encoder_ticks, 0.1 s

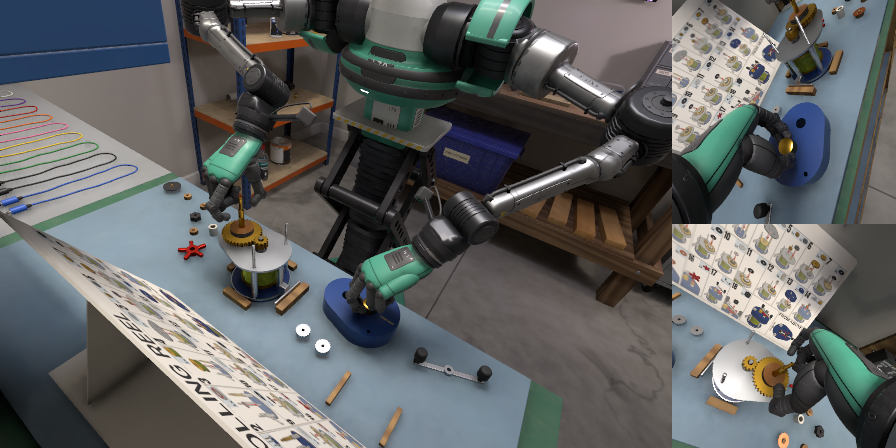R joints 91 33 -101 105 47 -66 87, 521 -20 153, 0 11 -99, 100 -1 0, 30, tips 16 16 107, 16 79 107, 7 43 74, -10 40 66, -21 39 59. L joints 70 71 -91 107 80 -31 -8, 468 239 66, 2 -2 -100, -74 68 -2, 20, tips 15 -30 124, 24 -65 125, 7 -65 124, -10 -43 56, -22 -42 51. Torso joints 292. Base. Camera 857 358 525, -70 -38 -60, -56 82 12
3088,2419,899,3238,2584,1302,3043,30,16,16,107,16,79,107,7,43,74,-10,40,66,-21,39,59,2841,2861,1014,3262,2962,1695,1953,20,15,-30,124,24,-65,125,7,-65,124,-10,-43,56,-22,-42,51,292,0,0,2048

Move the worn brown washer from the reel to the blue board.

3065,2416,890,3230,2553,1316,3055,30,16,16,107,16,79,107,7,43,74,-10,40,66,-21,39,60,2841,2862,1014,3262,2962,1695,1953,5,16,-49,118,22,-54,121,7,-57,121,-10,-43,56,-21,-41,51,292,0,0,2048
